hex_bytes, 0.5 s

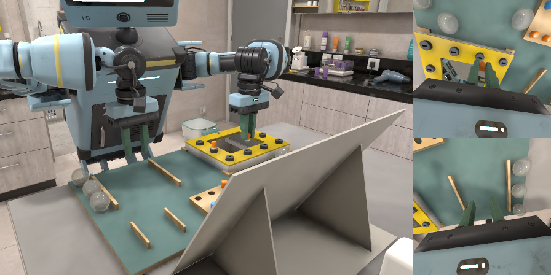R -172 301 688, 0 100 0, -80 0 -61, 32. L 118 314 825, 0 100 -1, -79 0 -61, 15. Base. Camera 420, 0 37 93, 100 0 0

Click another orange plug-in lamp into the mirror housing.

800800800800800800B687ED7D58C6800800800F13800800800
